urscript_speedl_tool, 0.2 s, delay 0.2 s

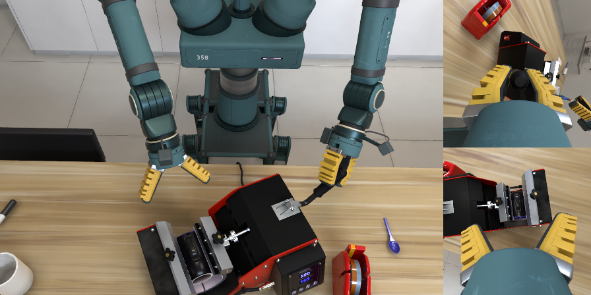R -93 704 401, 21 79 -57, -92 -3 -39, 87. L 248 746 455, -30 67 -68, -72 -63 -30, 18. Camera 1735, 0 81 59, 100 0 0

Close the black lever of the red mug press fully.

speedl(in_tool([-0.002, 0.001, -0.005, 0.00, 0.00, 0.00]), a=5) # right
rq_move(0) # right
speedl(in_tool([0.000, 0.000, 0.000, 0.00, 0.00, 0.00]), a=5) # left
rq_move(244) # left
